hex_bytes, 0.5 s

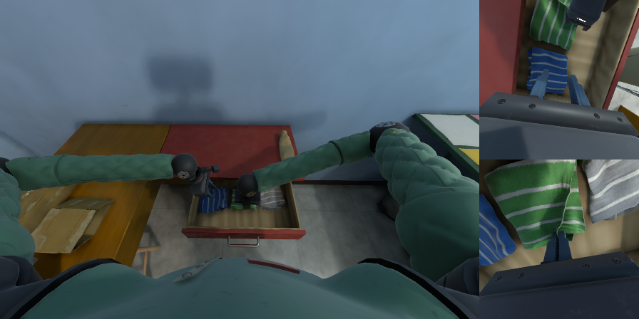R 38 757 304, 2 100 0, 99 -2 -11, 3. L -122 649 325, 34 94 0, -1 0 -100, 39. Base. Head 0 52. Camera 1434, 0 79 62, 100 0 0

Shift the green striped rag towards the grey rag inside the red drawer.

7EB8987F9A607DB764F72805801800800800800A47800800800800800
